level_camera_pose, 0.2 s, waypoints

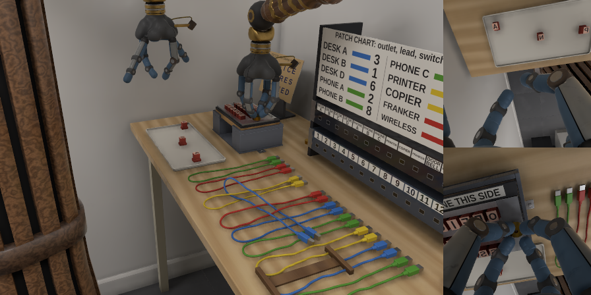R 108 426 1196, -2 100 -4, -55 -5 -83, 18, tips 0 -18 179, 19 0 179, 0 19 179, -19 0 179. L -195 325 1265, 0 100 0, 86 0 -51, 22, tips 0 21 179, 146 0 158, 0 -21 179, -146 0 157. Camera 550, 0 42 91, 100 0 0
R527607549498600496445495417018t500500500i500500500m500500500r500500500 L451581566500600500586500449022t500500500i500500500m500500500r500500500

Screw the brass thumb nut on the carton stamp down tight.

R527607549499600495479495402015t500502500i497500500m500498500r503500500 Lt500499499r501500500
